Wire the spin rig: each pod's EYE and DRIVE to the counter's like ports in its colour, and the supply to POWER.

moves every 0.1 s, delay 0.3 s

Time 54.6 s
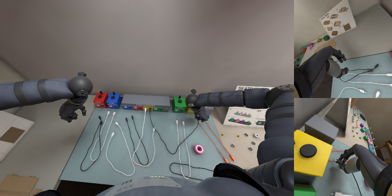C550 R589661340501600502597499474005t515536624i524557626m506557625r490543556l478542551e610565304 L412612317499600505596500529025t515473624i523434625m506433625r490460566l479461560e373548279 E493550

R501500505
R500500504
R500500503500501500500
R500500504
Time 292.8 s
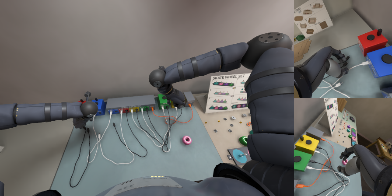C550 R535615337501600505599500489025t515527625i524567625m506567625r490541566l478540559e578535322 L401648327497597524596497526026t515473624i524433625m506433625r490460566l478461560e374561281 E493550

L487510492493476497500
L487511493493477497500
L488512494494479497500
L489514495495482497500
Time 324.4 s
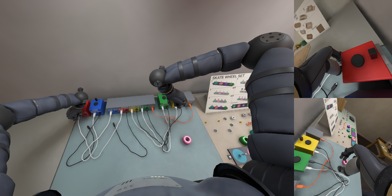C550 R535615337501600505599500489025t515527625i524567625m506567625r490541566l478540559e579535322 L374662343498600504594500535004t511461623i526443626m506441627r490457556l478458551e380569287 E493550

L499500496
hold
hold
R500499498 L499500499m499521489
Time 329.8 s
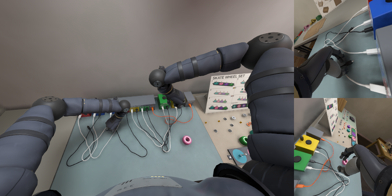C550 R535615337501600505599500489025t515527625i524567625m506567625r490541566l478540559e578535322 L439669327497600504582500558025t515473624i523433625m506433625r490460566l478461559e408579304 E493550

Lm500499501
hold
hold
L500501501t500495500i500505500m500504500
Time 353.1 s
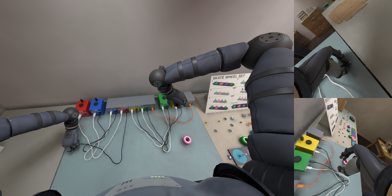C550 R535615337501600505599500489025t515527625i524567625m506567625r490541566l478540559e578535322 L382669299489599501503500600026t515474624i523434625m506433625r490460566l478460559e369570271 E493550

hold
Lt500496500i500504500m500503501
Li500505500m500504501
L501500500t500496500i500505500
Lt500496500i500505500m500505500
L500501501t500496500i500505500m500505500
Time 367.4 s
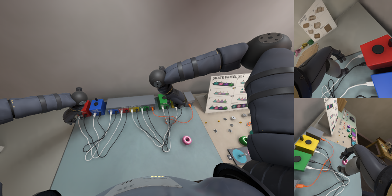C550 R535615337501600505599500489025t515527625i524567625m506567625r490541566l478540559e578535322 L384648329499600502594500535026t515474624i523433625m507433625r490460566l479460558e373559280 E493550

hold
hold
L500500500
hold
hold
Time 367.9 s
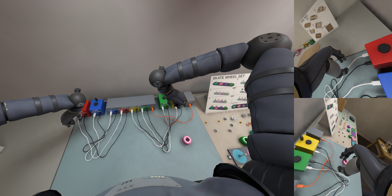C550 R535615337501600505599500489025t515527625i524567625m506567625r490541566l478540559e578535322 L385647326499600502593500536026t515474624i523433625m507433625r490460566l478460560e371558277 E493550

L510500501
L521501503
L532502506
L539503507
L542503507501501500500
L542503507
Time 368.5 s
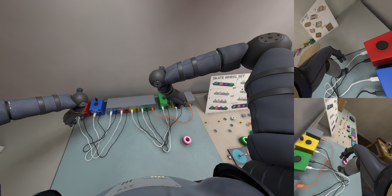C550 R535615337501600505599500489025t515527625i524567625m506567625r490541566l478540559e579535322 L389647327499600502593500536026t515474624i524433625m507433625r490460566l478460560e373559280 E493550

L542503507500501500500e525505525
L541503507500501500500e526503524
L541503507e527506522
L542503507
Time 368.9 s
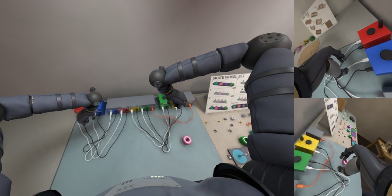C550 R535616337501600505599500489025t515527625i524567625m506567625r490541566l478540559e578535322 L407648330499600503594500535026t515474624i524433625m507433625r490460566l478460560e382562290 E493550

L542503507501501500500
L542503507
L542503507
L541503507500501499500
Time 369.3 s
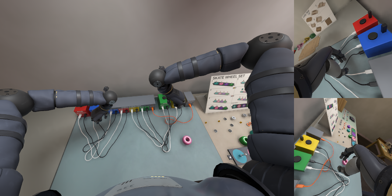C550 R535615337501600505599500489025t515527625i524567625m506567625r490541566l478540559e578535322 L423649332499600503594500534026t515474624i524433625m507433625r490460566l478460560e394564300 E493550

L541503507
L540504508
L534509515501501500500
L524515522
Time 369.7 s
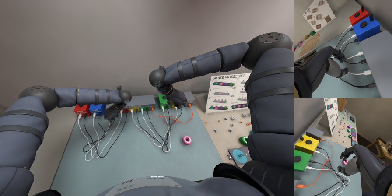C550 R535615337501600505599500489025t515527625i524567625m506567625r490541566l478540559e578535322 L444651336499600503594500533026t515474624i524433625m507433625r490460566l478460560e408568307 E493550

L511519525
L501519524
L498515518
L498509512
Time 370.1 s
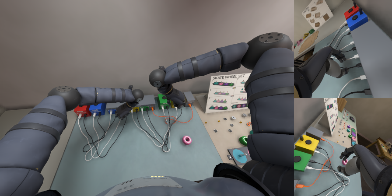C550 R535615337501600505599500489025t515527625i524567625m506567625r490541566l478540559e578535322 L458654341499600504595500532026t515474624i524433625m507433625r490460566l478460560e424573311 E493550

L499504506
L500502502
hold
L500500500
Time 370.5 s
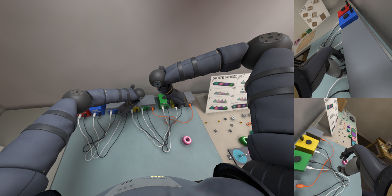C550 R535615337501600505599500489025t515527625i524567625m506567625r490541566l478540559e578535322 L459662351499600504595500532026t515474624i524433625m507433625r490460566l478460560e431577311 E493550

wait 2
Lt500495500i500504500m500505500
hold
L499500500t500495500i500505500m500505500
Lt500496500i500505500m500505500
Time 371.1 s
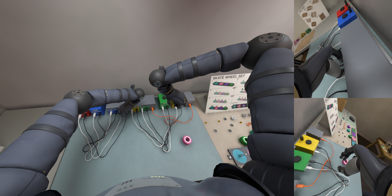C550 R535615337501600505599500489025t515527625i524567625m506567625r490541566l478540559e578535322 L459662352499600504595499532026t515474624i523433625m507433625r490460566l478460560e431578311 E493550

Lt500496500i500505500m500505500
Lt500496500i500505500m500505500
Lt500496500i500505500m500505500
Lt500501500i500505500m500501500
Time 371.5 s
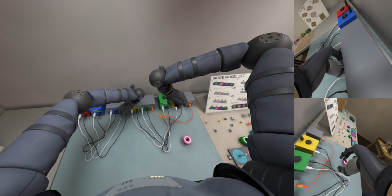C550 R535615337501600505599500489025t515527625i524567625m506567625r490541566l478540559e578535322 L459662352499600504595499532014t515468624i524438625m507439625r490460566l478460560e431578311 E493550

Lt500492498i499504499m499504498r500500499
Lt502478492i498510496m499511495r500500497l501500498
L500500501500499500500t504467486i497515493m499516492
L500500502500497500500t504465483i497517492m499517491r500500497l501500497
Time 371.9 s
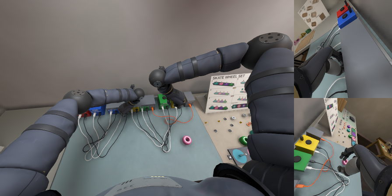C550 R535615337501600505599500489025t515527625i524567625m506567625r490541566l478540559e578535322 L459662352499600504595500532009t515467625i524443626m507443626r490460566l478460560e431578311 E493550

L499500504500497500500r500500497
L499500506500498500500l500500498
L499500506500498500500i495515493r500500497l500500498
L499500507500497500500l500500498
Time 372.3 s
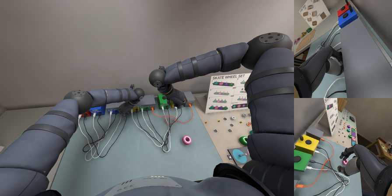C550 R535615337501600505599500489025t515527625i524567625m506567625r490541566l478540559e578535322 L459662352499600504594499534005t514464624i525445625m504444625r490460563l479460557e432578311 E493550

R500500501 L499501509501497500500r500500497l500499498
L499502510501497500500
L498502511501496500500r499499498l500499498
L498502511501495500500
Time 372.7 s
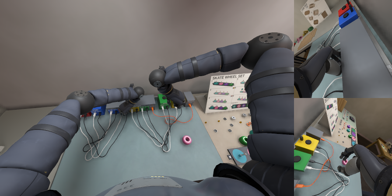C550 R535615337501600505599500489025t515527625i524567625m506567625r490541566l478540559e578535322 L458662354499600503593500538004t510463624i524445625m500443626r491460560l479460554e433579312 E493550

L497502512501500500500
L497500513500504500500t511468485r500499499l500499498
R500502504 L498499513500499500500
L499498513500493501500
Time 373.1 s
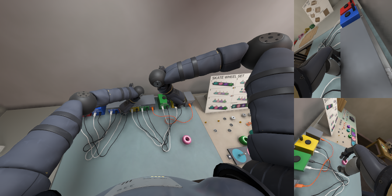C550 R535615337501600506599500489025t515527625i524567625m506567625r490541566l478540559e578535323 L458663355499600504591499542004t507462623i524445625m500442626r490459558l478459552e435580313 E493550

L498498514500497501500i496516493r500499499
L496499514500503500500
L496500515500501500500
L497501515500496500500
